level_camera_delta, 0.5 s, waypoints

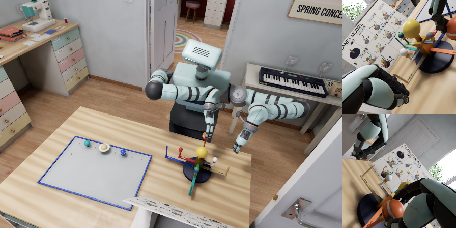R 228 745 690, -9 93 -34, -12 -35 -93, 31, tips 12 18 104, 20 61 105, 5 62 105. L 357 756 609, 0 100 0, 56 0 83, 0, tips 13 -35 104, 20 -42 105, 5 -41 105. Base. Camera 888, 4 67 74, 100 -7 0

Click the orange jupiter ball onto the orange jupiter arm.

R500514499501500500485t503531488i498482495m500482494 L500500499500500500501t500497499i499502499m500502499 B500500500
